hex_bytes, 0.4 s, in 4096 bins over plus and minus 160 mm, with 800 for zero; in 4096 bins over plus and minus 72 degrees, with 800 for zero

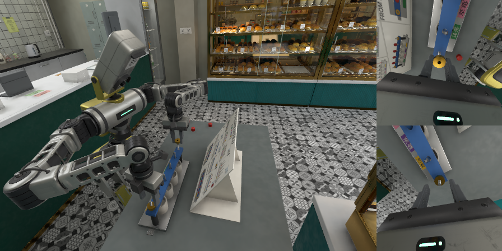R -160 528 410, 0 100 0, 88 0 -48, 49. L -80 526 730, 0 100 0, -97 0 24, 28. Base. Camera 1529, -3 52 85, 100 6 0

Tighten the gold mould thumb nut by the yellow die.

8008008008008008008D0802803887800800800DDB800800800
